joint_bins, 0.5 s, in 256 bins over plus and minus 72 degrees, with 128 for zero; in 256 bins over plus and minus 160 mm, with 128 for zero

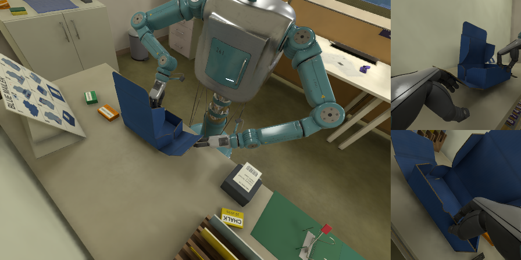R joints 51 54 -81 127 16 -70 76, 407 -184 69, 0 2 -100, 100 9 0, 0, tips 17 41 124, 21 54 125, 2 51 124. L joints 54 53 -94 100 63 10 35, 433 103 63, -1 -71 -71, -88 34 -32, 52, tips 15 -13 124, 21 -80 125, 4 -80 125. Torso joints 335. Base. Camera 902 276 728, -58 -27 -77, -56 81 15

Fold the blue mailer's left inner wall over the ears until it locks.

120 127 125 127 109 130 135 0 128 128 128 128 128 128 128 128 128 162 120 99 129 106 131 137 142 128 128 128 128 127 129 128 128 128 128 128 128 128
